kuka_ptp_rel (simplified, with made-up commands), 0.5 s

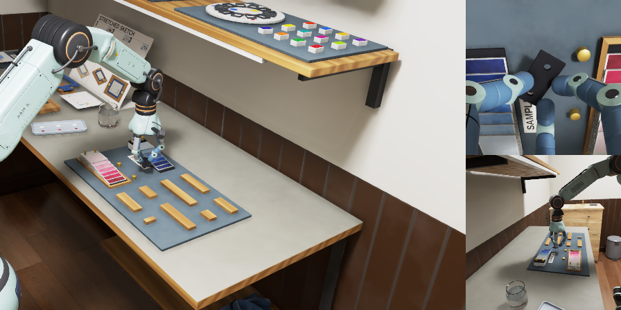R joints -25 35 82 -4 56 -128, 509 238 60, 0 0 -100, -91 42 0, 19, tips 0 -19 146, 12 10 145, -14 11 144. Torso joints 274. Base. Camera -144 -1111 833, 53 72 -44, 83 -54 10

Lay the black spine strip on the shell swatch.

PTP_REL {A1 -5.63, A2 -1.39, A3 1.14, A4 -1.22, A5 0.85, A6 24.17}
GRIP(4.9)
